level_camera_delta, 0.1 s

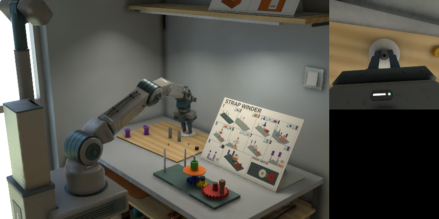R 112 765 2041, 14 97 20, 83 0 -56, 25. Base. Camera 793, 0 30 95, 100 1 0

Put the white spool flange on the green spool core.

R499489499500500500495 B500500500
